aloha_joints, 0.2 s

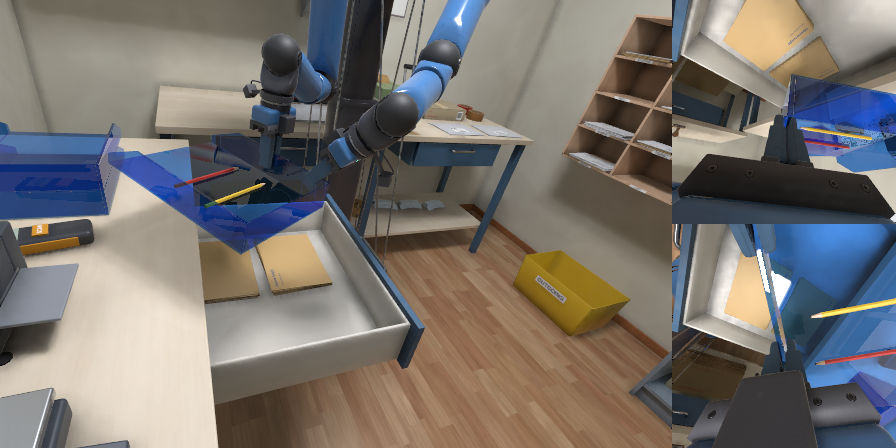R joints 36 -14 129 -3 -111 -76, 289 -380 310, 2 -7 -100, 62 -78 6, 10. L joints -46 44 40 40 -87 -101, 386 -302 317, -48 -44 -76, 62 -78 6, 5. Torso joints 836. Camera 1024 -554 629, -76 39 -52, 36 92 16
[-0.796, 0.760, 0.703, 0.704, -1.511, -1.762, 0.05, 0.632, -0.244, 2.243, -0.045, -1.943, -1.320, 0.11, 0.836]

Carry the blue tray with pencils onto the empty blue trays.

[-0.818, 0.748, 0.687, 0.869, -1.465, -1.755, 0.00, 0.753, -0.233, 2.247, -0.077, -1.951, -1.499, 0.00, 0.836]
